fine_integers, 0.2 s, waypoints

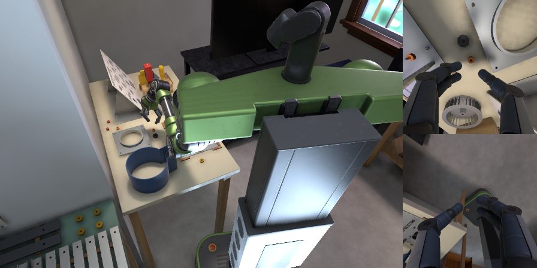R 481 -179 941, 0 0 -100, -56 -83 0, 24, tips 0 -21 146, 12 20 147, -12 20 147. L 647 405 883, 0 -1 -100, 27 96 -1, 30, tips 0 24 146, 12 -23 146, -12 -23 147. Base. Camera -462 300 1867, 70 -11 -71, -14 -99 1
48123,-17858,94067,29997,-9273,-23,2429,0,-2141,14567,1152,1994,14673,-1151,2001,14669,64685,40484,88314,-4324,-31099,128,3001,0,2435,14569,1152,-2278,14649,-1151,-2273,14653,0,0,0

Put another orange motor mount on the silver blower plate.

48110,-17891,94061,29998,-9274,-28,2408,0,-2117,14561,1151,2004,14668,-1151,2010,14671,64850,41139,85428,-3781,-31174,3,3043,0,2490,14561,1151,-2337,14644,-1152,-2333,14647,0,0,0
